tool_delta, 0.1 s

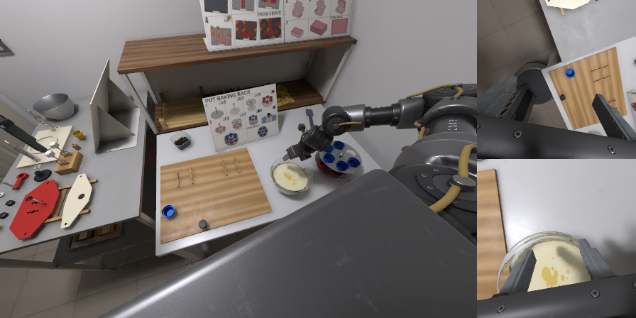R 251 614 457, -12 94 33, 93 -1 36, 63. L -449 268 166, 0 100 0, 31 0 95, 110. Base. Head -26 54. Camera 1510, 0 81 58, 100 0 0

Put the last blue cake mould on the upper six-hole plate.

R500427500507500481500 L500500500 B500500500
